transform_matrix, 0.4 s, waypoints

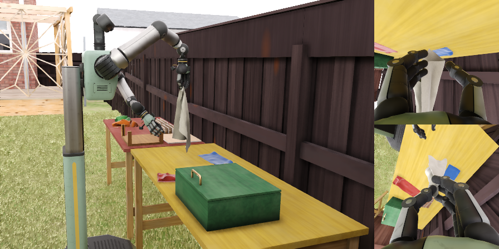R 567 27 471, 1 1 -100, 82 57 1, 0, tips 0 -9 146, 23 -1 145, 0 9 149, -23 0 145. L 453 139 160, 60 -43 -68, 59 81 1, 36, tips 0 28 145, 23 -26 146, 0 -26 146, -23 -26 147. Base. Camera -150 -2111 634, 33 93 -18, 94 -33 1
right matrix: -0.573 0.819 0.005 0.567 0.819 0.573 0.006 0.027 0.002 0.008 -1.000 0.471; gripper: 0.000; thumb: 0.000 -0.009 0.146; index: 0.023 -0.001 0.145; middle: 0.000 0.009 0.149; ring: -0.023 0.000 0.145
left matrix: -0.539 0.592 0.599 0.453 0.407 0.806 -0.430 0.139 -0.738 0.012 -0.675 0.160; gripper: 0.036; thumb: 0.000 0.028 0.145; index: 0.023 -0.026 0.146; middle: 0.000 -0.026 0.146; ring: -0.023 -0.026 0.147
base: 0.000 0.000 0.000

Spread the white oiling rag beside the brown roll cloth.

right matrix: -0.403 0.915 0.003 0.576 0.915 0.403 0.004 0.024 0.002 0.004 -1.000 0.471; thumb: 0.000 0.000 0.142; index: 0.023 -0.001 0.146; middle: 0.000 0.000 0.145; ring: -0.023 0.001 0.145
left matrix: -0.583 0.455 0.673 0.459 0.310 0.890 -0.334 0.111 -0.751 0.014 -0.660 0.155; ring: -0.023 -0.026 0.146
